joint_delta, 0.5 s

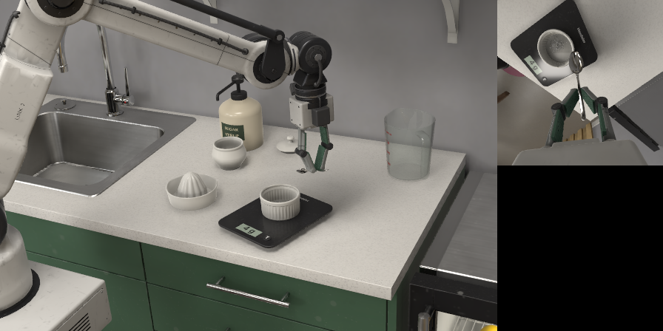R joints 42 31 119 -3 90 84, 532 -478 1064, -4 -4 -100, 80 -60 0, 7. Torso joints 353. Camera -812 -1061 1817, 78 43 -45, 45 -89 -7

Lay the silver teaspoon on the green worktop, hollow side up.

R623635569755474624493
